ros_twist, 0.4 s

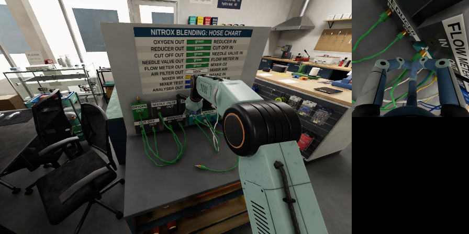R 678 -99 175, 46 -7 -88, 31 -92 24, 1, tips 0 -4 134, 7 6 129, -6 11 135. Base. Head -17 32. Camera 69 183 562, 81 -25 -53, -30 -95 0

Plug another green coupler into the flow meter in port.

twist: {linear: {x: 0.025, y: 0.005, z: 0.003}, angular: {x: -0.01, y: -0.02, z: -0.04}}
gripper: {position: 0.004}
thumb: {thumb_x: 0.000, thumb_y: 0.000, thumb_z: 0.000}
index: {index_x: 0.000, index_y: 0.000, index_z: 0.000}
middle: {middle_x: 0.000, middle_y: 0.000, middle_z: 0.000}
cmd_vel: {linear: {x: 0.000, y: 0.000}, angular: {z: 0.000}}
head: {pan: 0.00, tilt: 0.00}
